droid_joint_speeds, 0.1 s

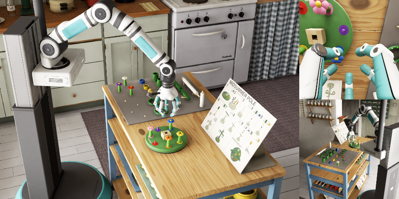R joints 11 48 87 0 45 -72, 654 -111 915, 0 0 -100, 47 88 0, 53, tips 0 -34 146, 33 -11 146, 20 28 146, -20 28 146, -33 -11 146. Torso joints 752. Base. Camera 740 -1981 2073, -8 86 -50, 100 9 -1

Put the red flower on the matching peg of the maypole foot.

[-0.30, -0.35, 0.69, 0.00, -0.37, 0.40, 0.66, 0.000, 0.000, 0.000, 0.000, 0.000, 0.000, 0.000, 0.000, 0.000, 0.000, 0.000, 0.000, 0.000, 0.000, 0.000, 0.000, 0.000, 0.000, 0.00]
